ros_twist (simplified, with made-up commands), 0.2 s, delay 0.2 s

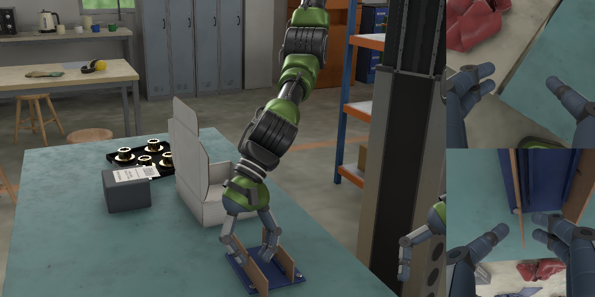R 618 120 67, 10 32 -94, -95 30 0, 27, tips 0 -23 145, 12 21 146, -12 21 146. L 478 389 99, 69 9 -71, 16 -99 4, 62, tips 0 40 145, 12 -39 147, -12 -39 147. Base. Camera 1099 670 562, -56 -75 -36, -80 60 -1

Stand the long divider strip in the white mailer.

right_twist: {linear: {x: 0.001, y: 0.001, z: -0.003}, angular: {x: 0.00, y: 0.00, z: 0.00}}
right_gripper: {position: 0.012}
right_thumb: {thumb_x: 0.000, thumb_y: 0.015, thumb_z: 0.000}
right_index: {index_x: 0.000, index_y: -0.015, index_z: 0.000}
right_middle: {middle_x: 0.000, middle_y: -0.015, middle_z: 0.000}
left_twist: {linear: {x: 0.000, y: 0.000, z: 0.000}, angular: {x: 0.00, y: 0.00, z: 0.00}}
left_gripper: {position: 0.062}
left_thumb: {thumb_x: 0.000, thumb_y: 0.000, thumb_z: 0.000}
left_index: {index_x: 0.000, index_y: 0.000, index_z: 0.000}
left_middle: {middle_x: 0.000, middle_y: 0.000, middle_z: 0.000}
cmd_vel: {linear: {x: 0.000, y: 0.000}, angular: {z: 0.00}}
